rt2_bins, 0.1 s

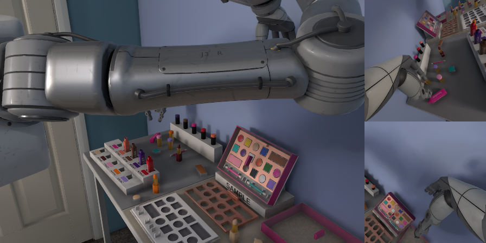R 644 -263 422, 0 0 -100, 100 0 0, 104, tips 9 -10 133, 25 112 135, 7 113 135, -11 113 131. L 704 279 105, -3 -2 -100, -35 94 -1, 15, tips 15 -29 134, 17 -73 135, 7 -47 80, -11 -43 71. Camera -79 -683 614, 64 66 -39, 71 -71 -3

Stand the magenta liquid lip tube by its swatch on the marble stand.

0 128 128 128 128 128 128 0 128 128 128 128 128 128 128 128 128 128 128 128 133 132 117 125 135 132 220 128 128 128 128 128 128 128 128 128 128 128 128
